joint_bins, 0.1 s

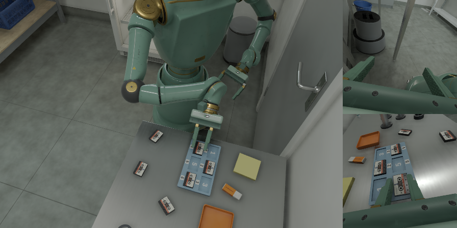R joints 73 37 -74 108 66 -144 -23, 602 -273 824, 58 -59 -55, -71 -70 0, 32. L joints 5 47 -44 124 -129 34 -49, 318 61 665, 24 -83 -51, -95 -30 4, 110. Torso joints 192. Camera 959 -561 1610, -54 27 -80, 46 89 -1

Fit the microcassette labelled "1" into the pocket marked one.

129 128 130 129 132 124 129 63 128 128 128 128 128 128 128 255 128
